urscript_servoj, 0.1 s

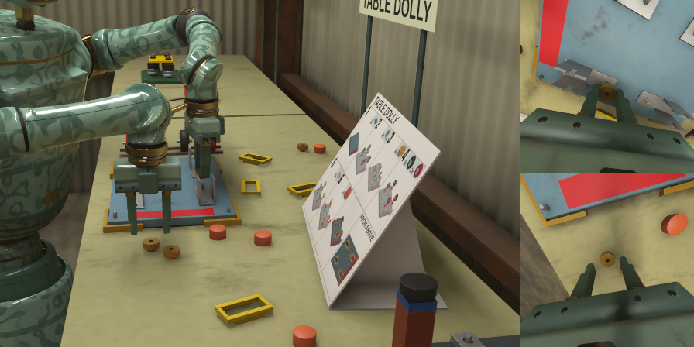R joints 103 46 -84 95 -130 115 -109, 565 -249 46, 0 0 -100, 87 50 0, 45. L joints 124 9 -110 82 138 -91 136, 548 9 67, 0 0 -100, -64 76 0, 29. Torso joints 188. Base. Camera 1071 -1131 495, -31 89 -33, 94 33 2
servoj([1.7963, 0.8074, -1.4691, 1.6658, -2.2669, 2.0102, -1.9023]) # right
rq_move(152) # right
servoj([2.1651, 0.1489, -1.9160, 1.4379, 2.4027, -1.5957, 2.3650]) # left
rq_move(189) # left
set_torso([0.188])
set_base([0.000, 0.000, 0.0000])

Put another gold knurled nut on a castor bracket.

servoj([1.7876, 0.8082, -1.4691, 1.6668, -2.2688, 2.0019, -1.8980]) # right
servoj([2.1650, 0.1482, -1.9158, 1.4355, 2.4039, -1.5971, 2.3640]) # left
rq_move(255) # left
set_base([0.000, 0.000, -0.0002])
